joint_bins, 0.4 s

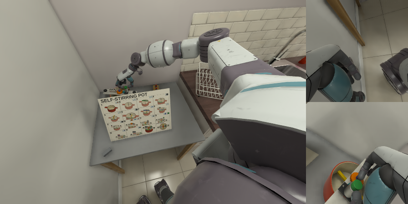R joints 92 50 -107 81 125 -37 -56, 742 -235 941, 3 7 -100, 41 91 7, 17, tips 25 31 133, 26 83 135, 9 55 82. L joints -37 18 -9 114 2 -55 19, 79 221 561, -45 -1 -89, -89 0 45, 30, tips 21 -33 153, 30 -83 154, 6 -83 155. Torso joints 559. Base. Head -36 51. Camera 103 -45 1533, 51 -37 -78, -59 -81 0

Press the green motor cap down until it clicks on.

136 128 125 132 122 122 140 33 128 128 128 128 128 128 128 127 133 128 128 128 128 128 128 128 64 128 128 128 128 128 128 128 128 128 128 128 128 128 128 128
